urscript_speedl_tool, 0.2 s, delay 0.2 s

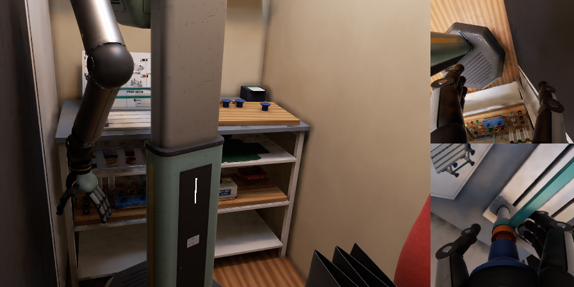R -498 372 1585, -1 100 1, 89 1 -46, 79, tips 0 -49 145, 23 47 147, 0 48 147, -23 48 147. L -380 631 983, -2 100 -2, -100 -2 5, 126, tips 0 76 145, 23 -74 147, 0 -74 147, -23 -74 147. Base. Camera 1301, 2 35 94, 100 -6 0

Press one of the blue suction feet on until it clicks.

speedl(in_tool([0.001, -0.010, -0.061, 0.03, 0.00, 0.01]), a=5) # right
rq_move(96) # right
set_thumb([0.000, 0.000, 0.000]) # right
set_index([0.000, 0.000, 0.000]) # right
set_middle([0.000, -0.003, -0.005]) # right
set_ring([0.000, 0.000, 0.000]) # right
speedl(in_tool([-0.002, 0.002, 0.000, 0.00, 0.00, 0.00]), a=5) # left
rq_move(0) # left
set_thumb([0.000, 0.000, 0.000]) # left
set_index([0.000, 0.000, 0.000]) # left
set_middle([0.000, 0.000, 0.000]) # left
set_ring([0.000, 0.000, 0.000]) # left
set_base([0.000, 0.000, 0.00])
